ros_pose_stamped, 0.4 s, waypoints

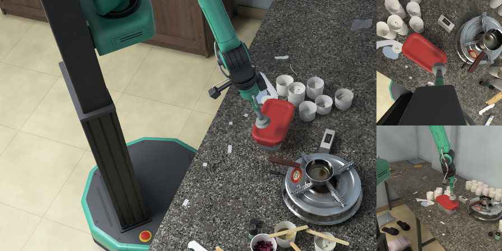R 329 -369 128, 23 -12 -97, -8 -99 11, 40. Camera -147 -1325 1402, 17 63 -76, 92 -37 -10
pose: {position: {x: 0.3294, y: -0.3693, z: 0.1283}, orientation: {x: 0.991, y: -0.032, z: 0.118, w: 0.057}}
gripper: {position: 0.0400}

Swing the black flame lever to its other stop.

pose: {position: {x: 0.2791, y: -0.4136, z: 0.1083}, orientation: {x: 0.970, y: -0.055, z: 0.214, w: 0.101}}
